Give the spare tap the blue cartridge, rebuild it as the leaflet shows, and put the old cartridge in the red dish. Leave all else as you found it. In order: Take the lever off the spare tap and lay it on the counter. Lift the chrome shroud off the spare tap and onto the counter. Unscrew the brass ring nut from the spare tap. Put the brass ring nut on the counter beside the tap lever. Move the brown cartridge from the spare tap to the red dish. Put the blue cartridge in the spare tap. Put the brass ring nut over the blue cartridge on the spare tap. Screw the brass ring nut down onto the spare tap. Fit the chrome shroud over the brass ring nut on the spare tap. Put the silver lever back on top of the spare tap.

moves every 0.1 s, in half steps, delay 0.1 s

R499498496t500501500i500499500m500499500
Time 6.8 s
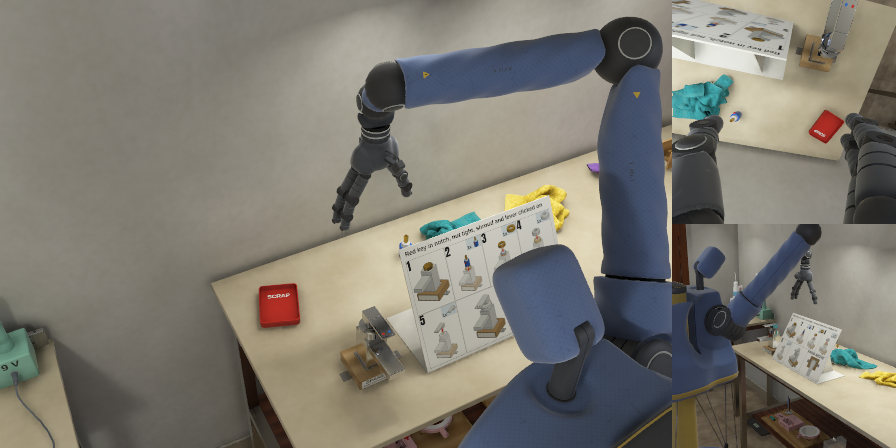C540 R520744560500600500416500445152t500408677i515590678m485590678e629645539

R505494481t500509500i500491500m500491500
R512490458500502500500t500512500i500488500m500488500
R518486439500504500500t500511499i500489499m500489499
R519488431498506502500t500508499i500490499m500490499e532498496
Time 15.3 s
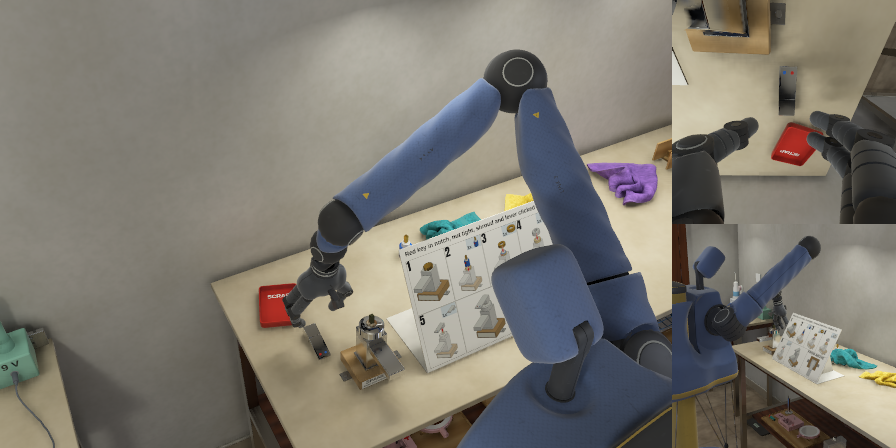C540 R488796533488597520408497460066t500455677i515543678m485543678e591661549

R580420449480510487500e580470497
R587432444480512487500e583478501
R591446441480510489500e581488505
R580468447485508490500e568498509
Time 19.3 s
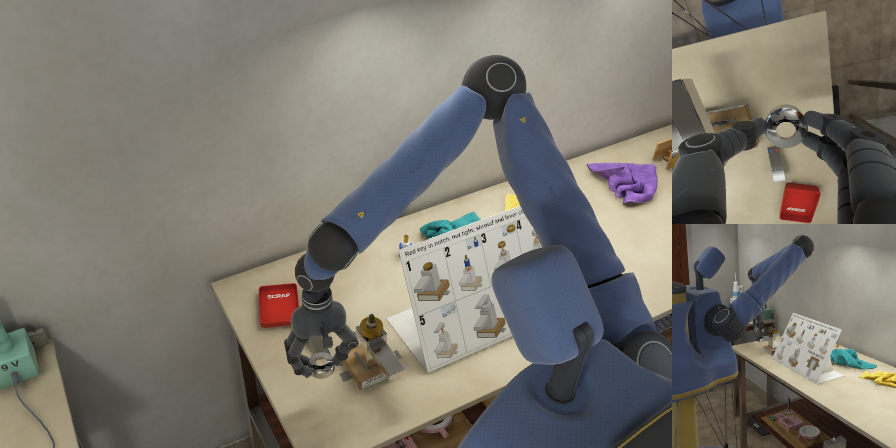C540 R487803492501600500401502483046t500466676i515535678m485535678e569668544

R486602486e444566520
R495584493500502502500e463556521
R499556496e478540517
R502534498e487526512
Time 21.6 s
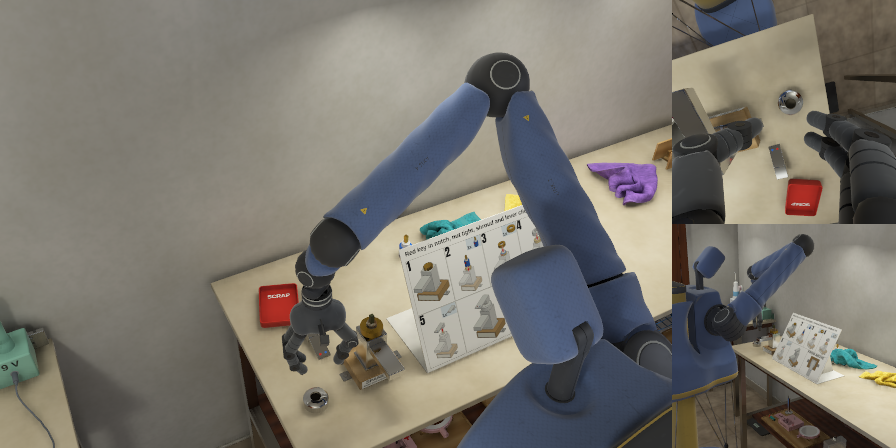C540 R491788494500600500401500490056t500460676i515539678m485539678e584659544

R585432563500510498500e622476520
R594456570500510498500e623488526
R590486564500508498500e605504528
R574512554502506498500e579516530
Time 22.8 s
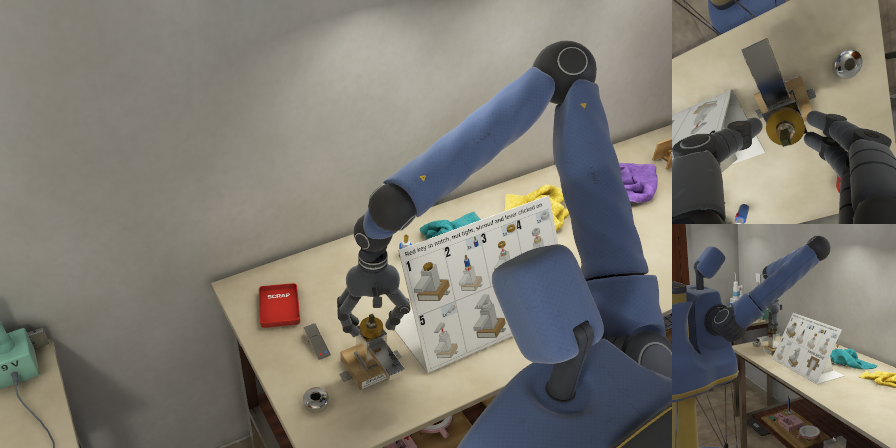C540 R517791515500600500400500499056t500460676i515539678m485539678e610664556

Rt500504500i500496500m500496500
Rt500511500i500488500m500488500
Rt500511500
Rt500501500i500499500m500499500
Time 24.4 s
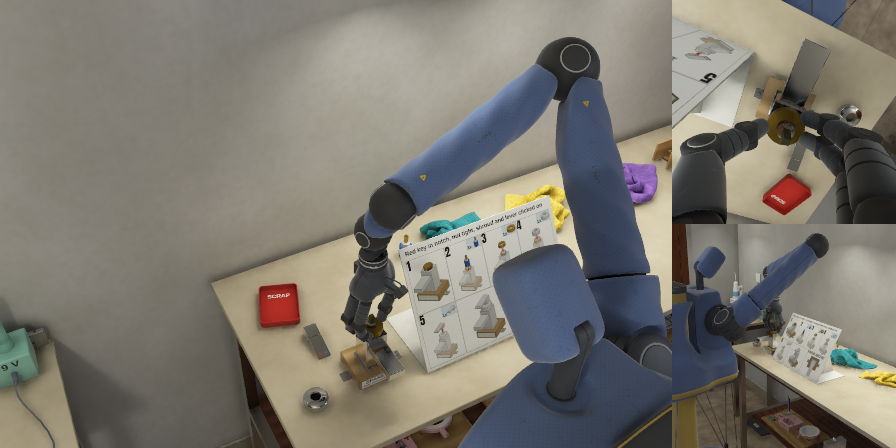C540 R517791515500600500442500418038t500469675i515530677m485530677e610660553

R495496497500398500500e500486488
R495496497500398500500
R495496495500398500500e498486488
R495496495500398500500e500484488
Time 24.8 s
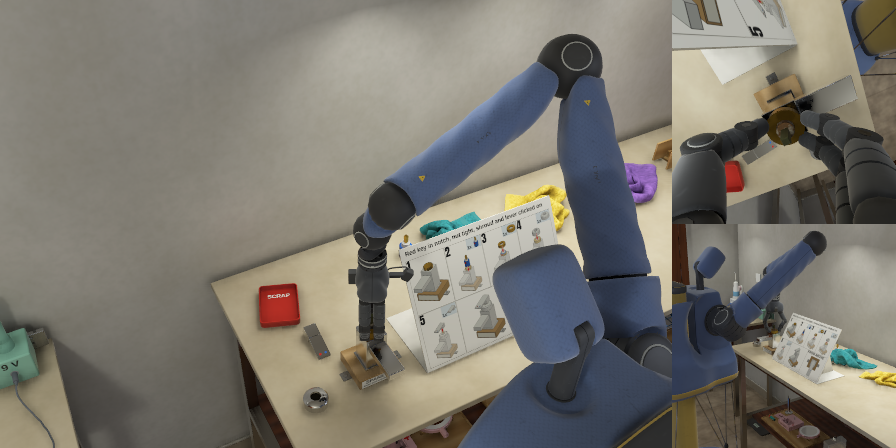C540 R516791515500600500513500401038t500469675i515530677m485530677e609657550

R497496494500398502500
R497496494500398502500e500488488
R497496494500398500500
R497496492500398500500e498486484
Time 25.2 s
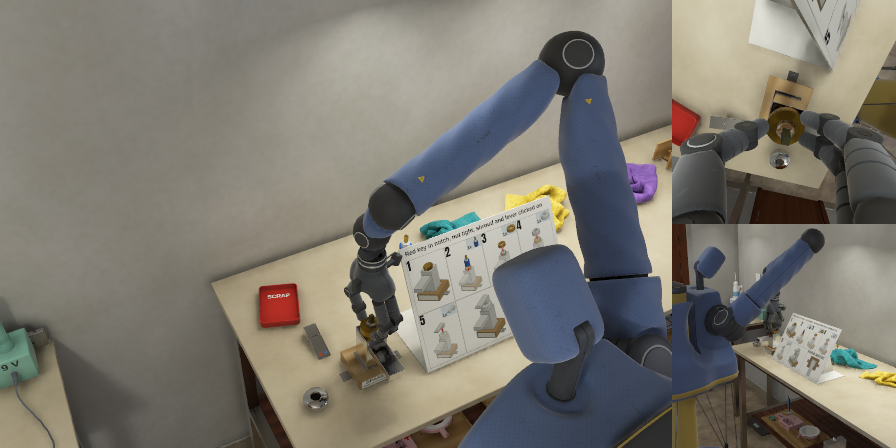C540 R516791515500600500576500435038t500469675i515530677m485530678e608654547

R497496492498398500500e500486486
R499496492498398500500e500486486
R499498492500398500500e498488488
R499496494500398500500e500486486
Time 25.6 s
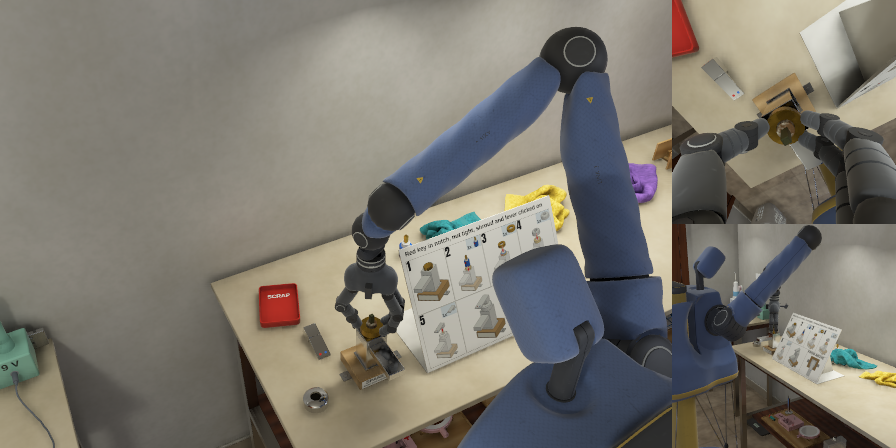C540 R516791515500600500600500502038t500469675i515530677m485530678e608651543

R501496494500398500500
R501498494500398500500e500488488
R501498494500398500500
R501498494498398500500e500486486
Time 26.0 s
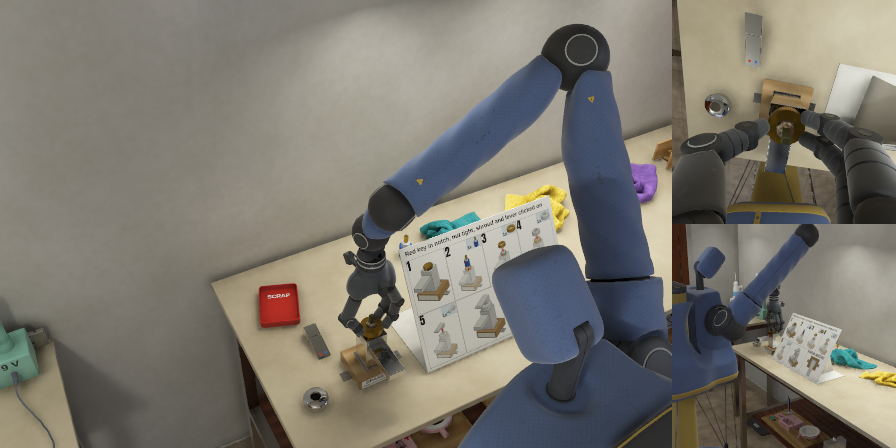C540 R516791514500600500573500568038t500470675i515530677m485530678e608648540

R501498496498398500500
R501498496500398500500
R501498496500410500500e500490488
R501498496500428500500
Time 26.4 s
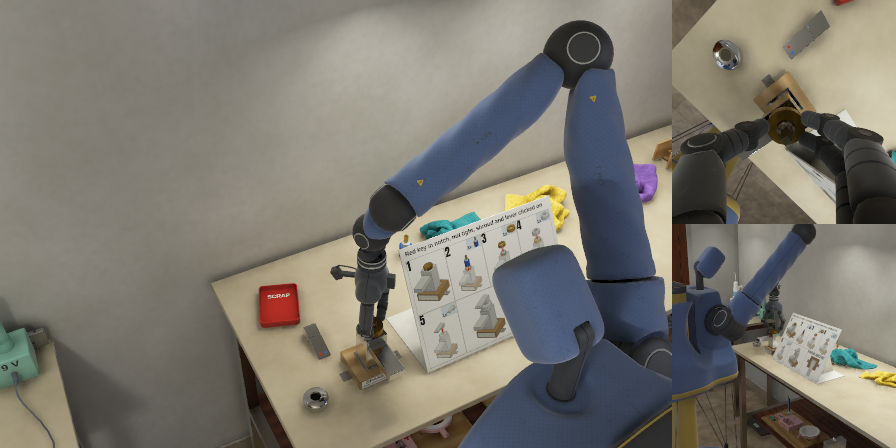C540 R516791514500600500509500600038t500470675i515530677m485531678e607645537

R501498496500456500500
R500498498500482500500
hold
hold
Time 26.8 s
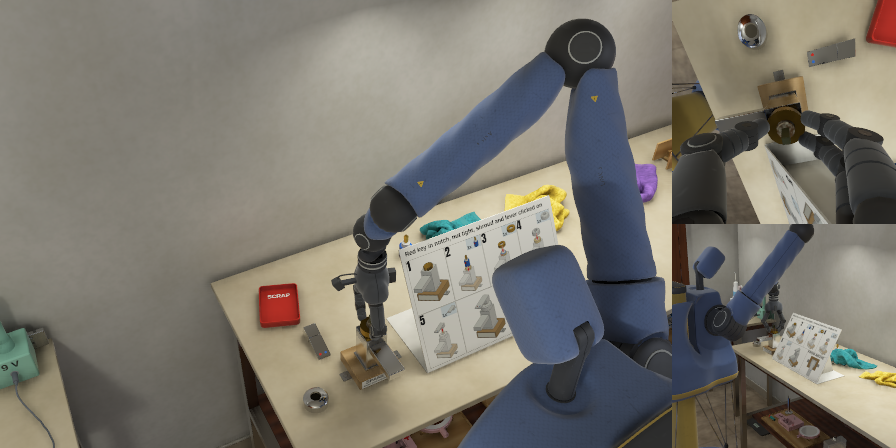C540 R516791514500600500482500598038t500470675i515530677m485530678e607644536

R499498496500498500500t500522493i500482495m500481495
R499498496500494500500t500504499i500497499m500497499
Rt500499500i500501500m500501500
R499498496500502500500t500498500i500502500m500502500
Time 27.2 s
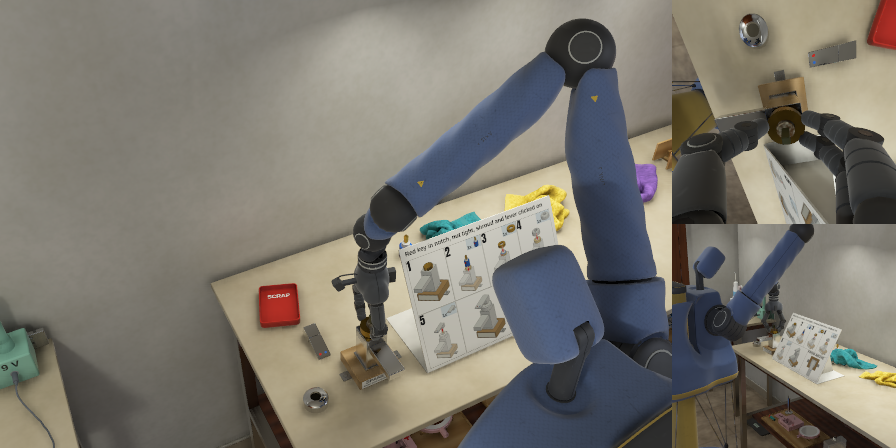C540 R516791514500600500480500598042t500468675i515532678m485532678e607644535

R500498498500524500500t500497500i500503500m500503500e503504506
R500498498500550500500t500496500i500503500m500503500
R497498496500576500500i500503500e502512518
R497498496500594500500m500503500
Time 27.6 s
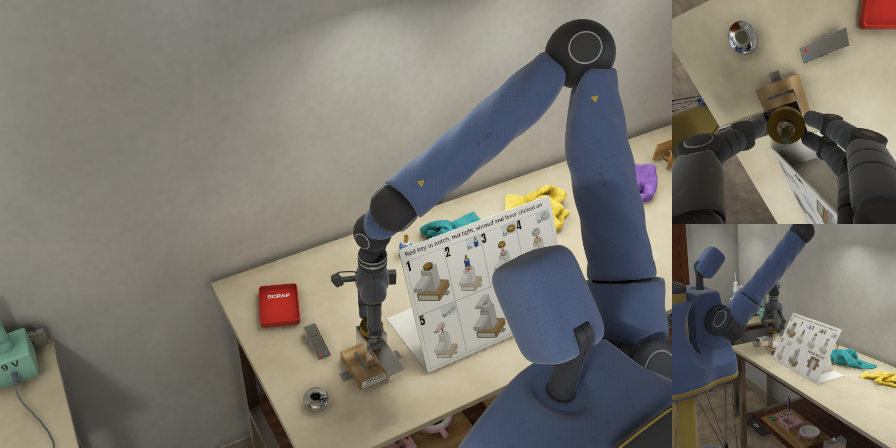C540 R516791514500600500512500599049t500464675i515535678m485535678e608645537

R498498498500600500500t500498501e503516520
R498498498500602500500i500501500
R498498498502602500500t500498501i500501500e500516518
R498498498502602498500
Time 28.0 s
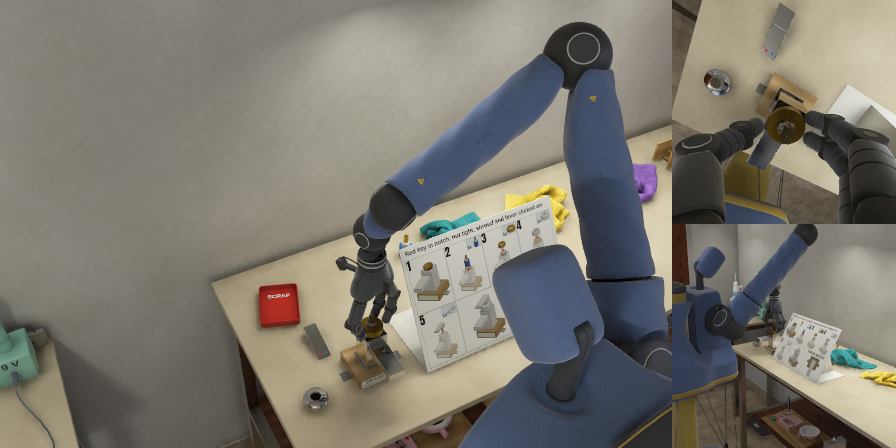C540 R516791514500600500575500566053t500462676i515537678m485537678e608649541

R498498498500602498500e502516518
R500498500500602500500
R500498500502602500500e504516518
R500498498502600500500
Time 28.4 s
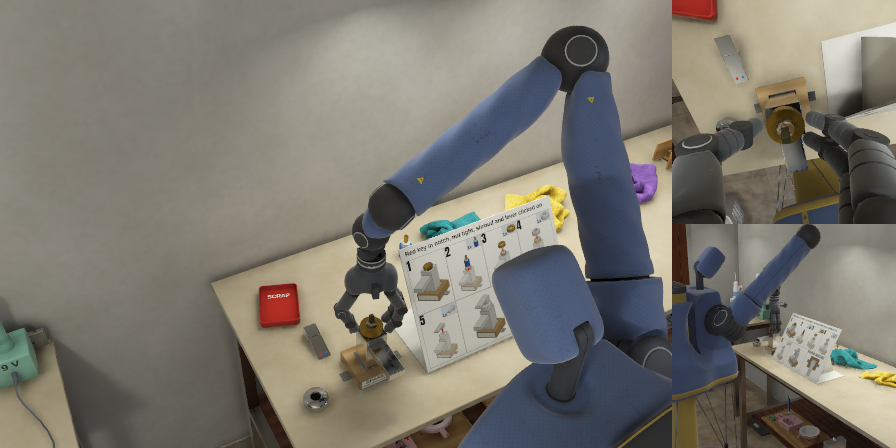C540 R516791515500600500600500498053t500461677i515537678m485537678e609652544

R500498498502602500500e502516516
R500498498500602500500
R500498498500602498500e502516518
R500498500500602498500
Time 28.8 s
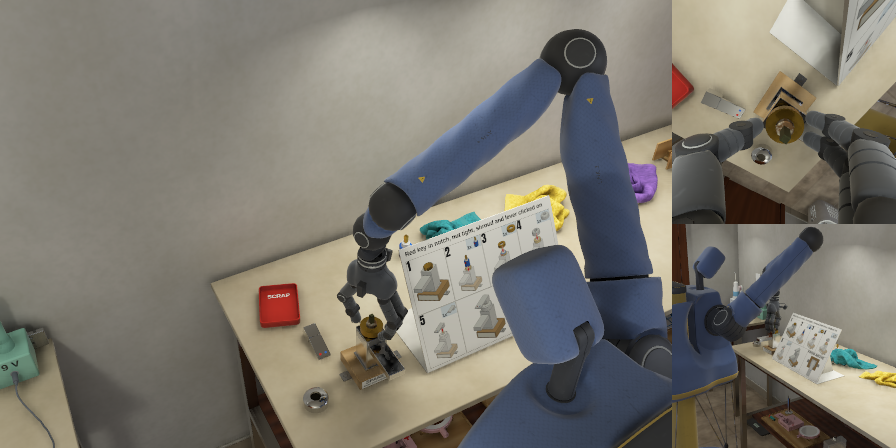C540 R516791515500600500573500431053t500461677i515537678m485537678e609655548

R500498498502602500500e502514514
R502498498502602500500
R502498498500600500500e504516516
R502498498500596500500
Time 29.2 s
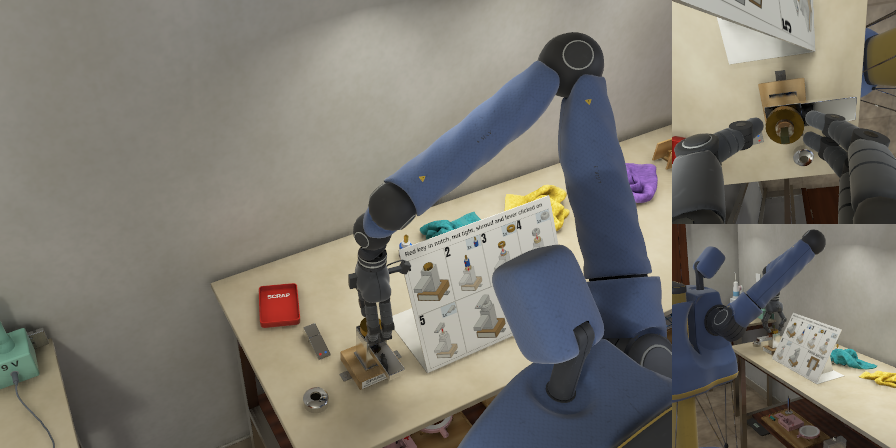C540 R516791515500600500508500400053t500461677i515537678m485537678e610658551

R501498496500596498500e502514514
R501498496500598498500
R499498496502598500500e502516514
R499498496502598500500
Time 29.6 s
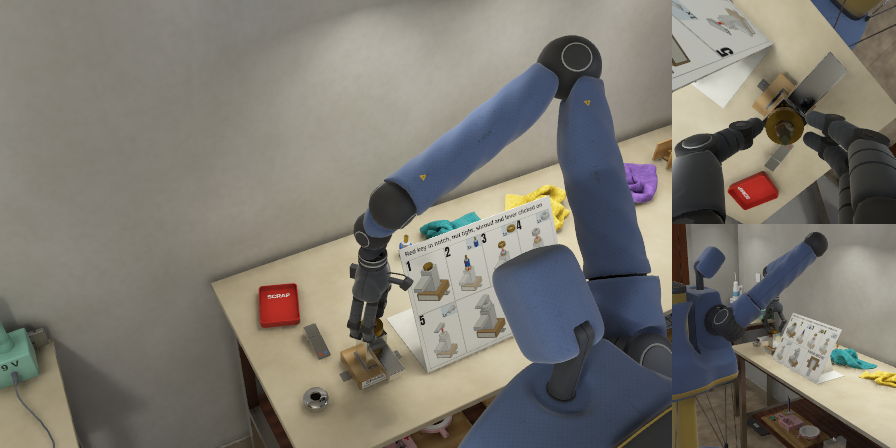C540 R517791515500600500442500419053t500461677i515537678m485537678e610661553

R501498496500598500500e501514510
R501498496500598500500
R501498496500592500500
R499498496500578498500e500514512
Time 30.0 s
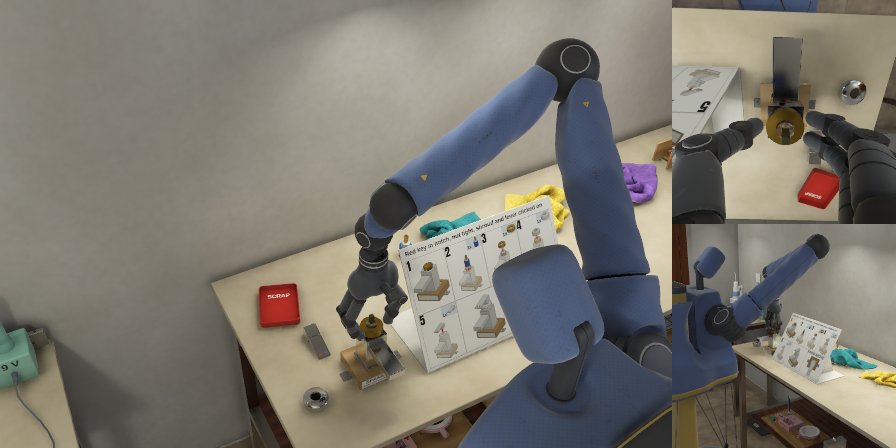C540 R517791515500600500403500475053t500461677i515537678m485537678e610664556

R497498496500554498500
R497498496500526500500
R499498496
hold
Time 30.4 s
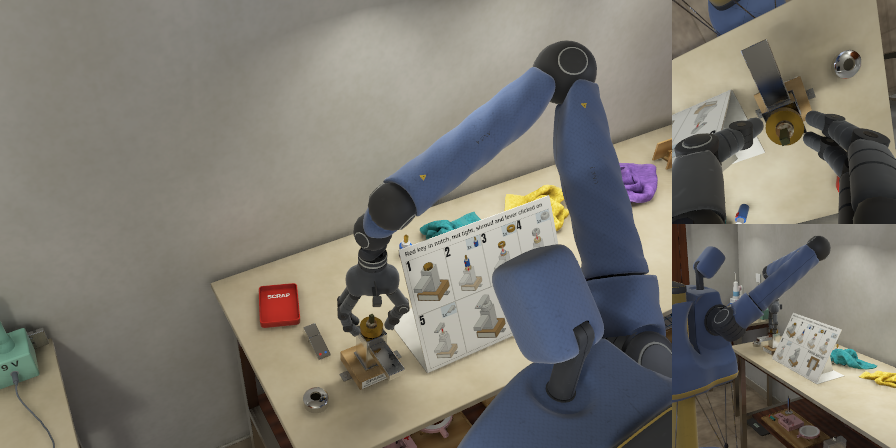C540 R517791514500600500400500500053t500461677i515537678m485537678e610664556

hold
Rt500508500i500493500m500492500
Rt500512500i500488500m500488500
Rt500504500i500497500m500497500
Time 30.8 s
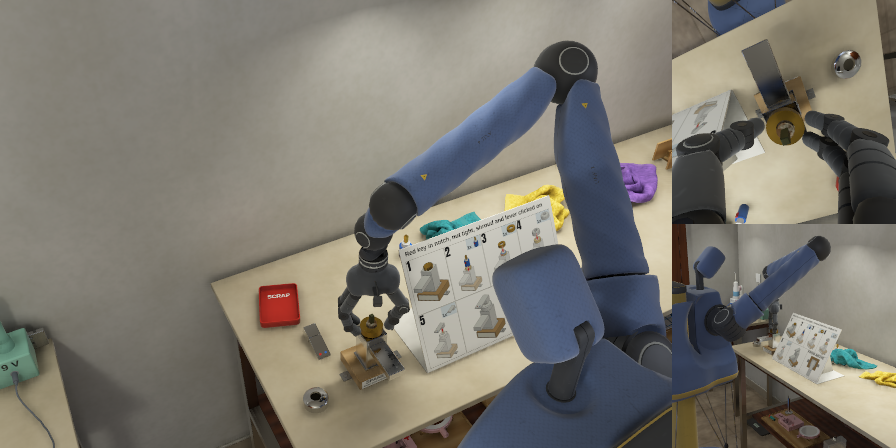C540 R517791514500600500400500499043t500467677i515532678m485533679e610664556

Rt500508497i500495498m500494498
Rt500523491i500484495m500482494
Rt500536484i500473491m500471490
R500496498502490500500t500536483i500473490m500470489
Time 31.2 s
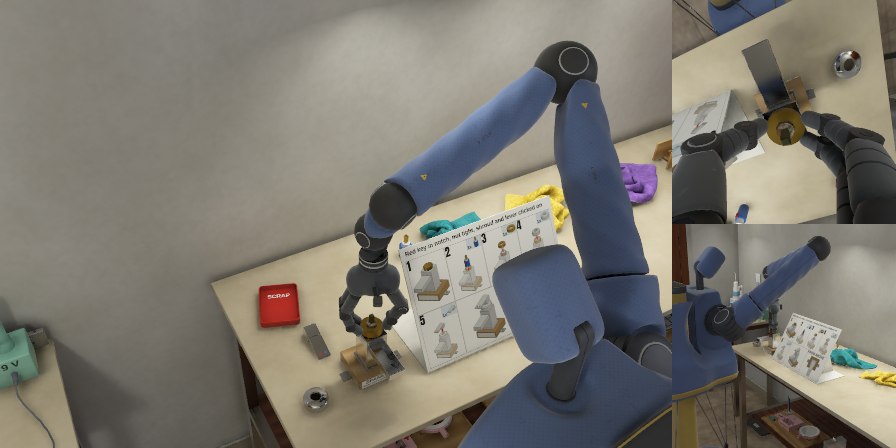C540 R517791514500600500400500499040t500469676i515530677m485532678e610664556

R500496498502466500500t500537483i500471490m500468489
R500496498500440500500e503492494
R498496500500418500500
R498496498500404500500e501488490
